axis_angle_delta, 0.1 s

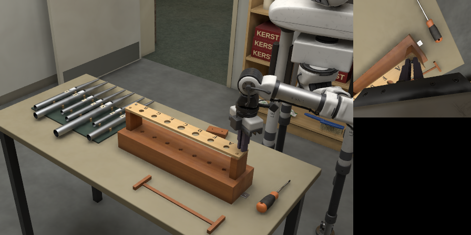R 617 -139 171, 0 -1 -100, 61 79 0, 8. Base. Camera 1710 153 933, -78 -37 -51, -44 90 1

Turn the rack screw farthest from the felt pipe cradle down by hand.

position: -0.1 0.1 -0.1; rotation: 0.00 0.00 -1.00 22.5; gripper: 0.0
base: 0.0 0.0 0.0
